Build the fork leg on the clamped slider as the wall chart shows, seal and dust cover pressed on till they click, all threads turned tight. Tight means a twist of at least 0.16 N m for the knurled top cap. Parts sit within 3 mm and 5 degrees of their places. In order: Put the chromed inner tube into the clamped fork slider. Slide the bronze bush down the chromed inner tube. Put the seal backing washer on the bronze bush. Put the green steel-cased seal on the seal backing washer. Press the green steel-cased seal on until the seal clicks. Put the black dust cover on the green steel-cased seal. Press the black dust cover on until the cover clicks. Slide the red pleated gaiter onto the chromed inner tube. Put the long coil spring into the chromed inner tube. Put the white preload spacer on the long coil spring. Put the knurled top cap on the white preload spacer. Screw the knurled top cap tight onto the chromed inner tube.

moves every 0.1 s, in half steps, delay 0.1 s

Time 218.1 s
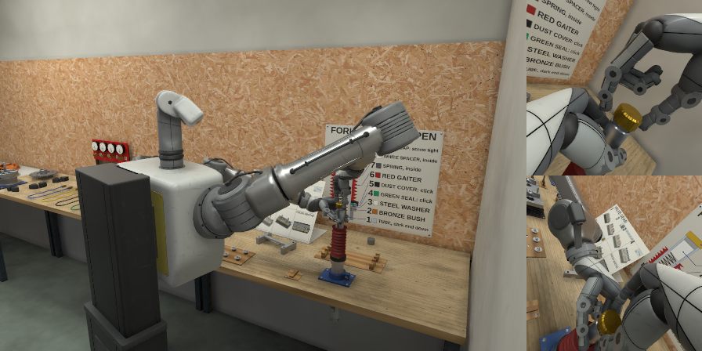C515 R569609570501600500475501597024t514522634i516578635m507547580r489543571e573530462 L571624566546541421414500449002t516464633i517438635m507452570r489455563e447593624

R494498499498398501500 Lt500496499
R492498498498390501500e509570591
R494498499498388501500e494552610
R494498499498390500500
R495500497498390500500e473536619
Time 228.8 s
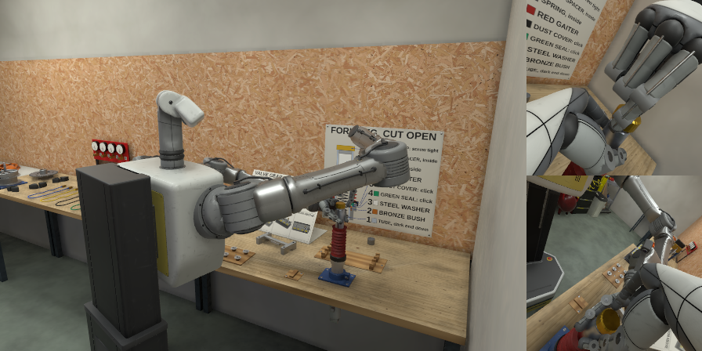C515 R569609570500600501402500519024t514523634i516579636m507546580r489544571e577552483 L571624566546541421414500449002t516463633i518439635m507452569r489454562e447592624

R497500497497390497500 Lt499496499
R497498497497390495500e450492597 Lt499496499
R497500497497390495500e442460585 Lt499496499
R499496498497390495500e438436569 Lt499496499
R500494498497392495500e449448547 Lt499496499
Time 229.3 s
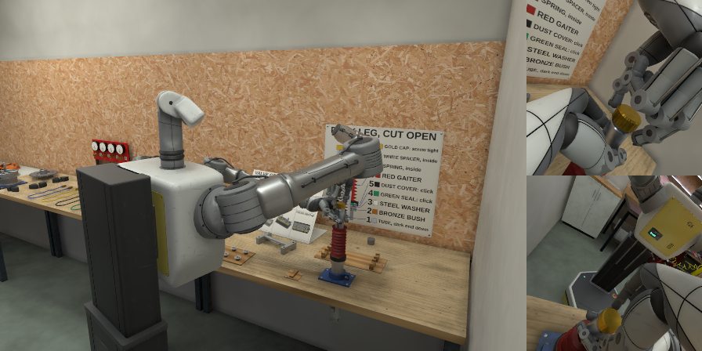C515 R569609569499600502432500427024t514523634i516579636m507546580r489544571e566551506 L571624566546541421414500449002t516463633i517439635m507452569r489454562e447592624

R501494496497426495500 Lt499496499
R501496496497468495500 Lt499495499i501506498
Lt499495499i501508498r500500499
Lt499495499i501506498m500500499r500499498
Lt499497499i501504499r500499499
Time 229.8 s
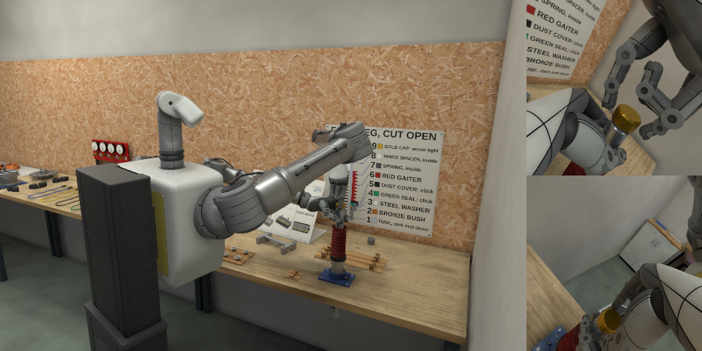C515 R569609569500600500479500402024t514523634i516579636m507546580r489544571e561543511 L571624566546541421414500449002t516463634i517439635m507452569r489454562e447593624

Lt499496499m500500501
Lt499495498i501505498
R499498496 Lt499496499i500505499m499500500
Lt499497499i500504499m500500501
R499498498 Lt499496499i500505499r500501501
Lt499497499i501505498
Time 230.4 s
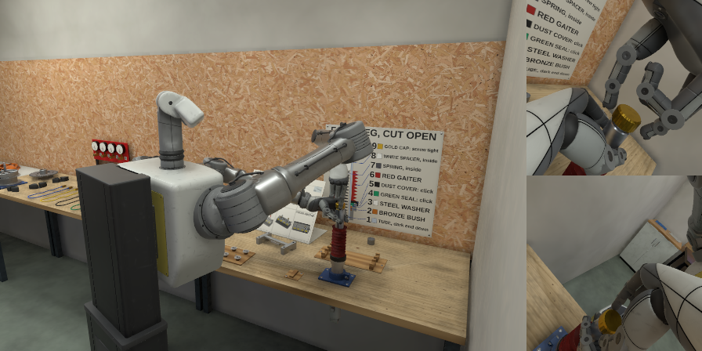C515 R569609569500600500479500402024t514523634i516579636m507546580r489544571e561543511 L571624566546541421414500449002t516463634i517439635m507451569r489453561e447592624

Lt499497499
Rt500503500i500495500 Lt499496499
R496500499t501505500i501493500 Lt499495499i500505499
Rt501505500i501493500 Lt499496499i500504499
R498500500t501505500i501493500 Lt499496499
Rt500502500i500495499 Lt499497499
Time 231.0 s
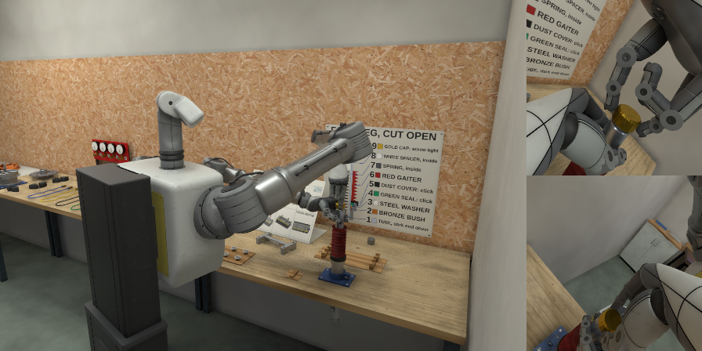C515 R569609569500600500479500402017t515527634i517574636m507546580r489544571e561543511 L571624566546541421414500449002t516463634i517439635m507451569r489454562e447592624

Rt500510497i501487496m500500498r500500498 Lt499496499i501506498
R498500500500518500500t502519495i503479493m500500496r500500497e494504509 Lt499495499
R496500499500558500500t502523493i504476492r500500497 Lt499494498i501507498m499500500r500499499
R496498499500592500500t502522493m500500496r500500497e505510495 Lt499494498m500500499
R498498500502608500500t502521493m500500497r500500497 Lt499494498m500500499r500499498
